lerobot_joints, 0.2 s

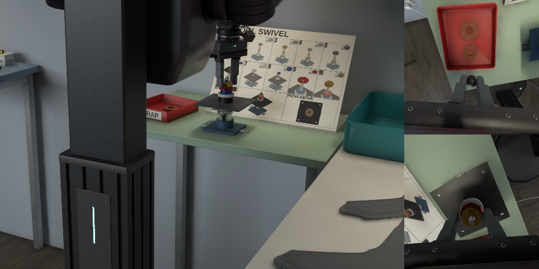R joints 110 10 -119 89 -65 20 103, 494 -22 143, 0 0 -100, -91 41 0, 45. L joints 111 42 -117 100 -75 12 -52, 495 214 156, 0 0 -100, -32 -95 0, 17. Torso joints 735. Base. Camera -1122 -642 560, 87 37 -32, 40 -92 3
{"right_j1.pos": 110.5, "right_j2.pos": 9.7, "right_j3.pos": -119.0, "right_j4.pos": 89.1, "right_j5.pos": -65.1, "right_j6.pos": 20.5, "right_j7.pos": 102.8, "right_grip.pos": 41, "left_j1.pos": 110.7, "left_j2.pos": 41.9, "left_j3.pos": -117.1, "left_j4.pos": 100.2, "left_j5.pos": -74.5, "left_j6.pos": 12.3, "left_j7.pos": -52.0, "left_grip.pos": 15, "t1.pos": 734.6, "forward.pos": 0.0, "left.pos": 0.0, "turn_left.pos": 0.0}

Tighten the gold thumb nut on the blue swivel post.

{"right_j1.pos": 110.8, "right_j2.pos": 9.4, "right_j3.pos": -119.6, "right_j4.pos": 89.0, "right_j5.pos": -64.5, "right_j6.pos": 20.9, "right_j7.pos": 98.0, "right_grip.pos": 21, "left_j1.pos": 110.7, "left_j2.pos": 41.9, "left_j3.pos": -117.1, "left_j4.pos": 100.2, "left_j5.pos": -74.6, "left_j6.pos": 12.3, "left_j7.pos": -52.0, "left_grip.pos": 0, "t1.pos": 734.6, "forward.pos": 0.0, "left.pos": 0.0, "turn_left.pos": 0.0}
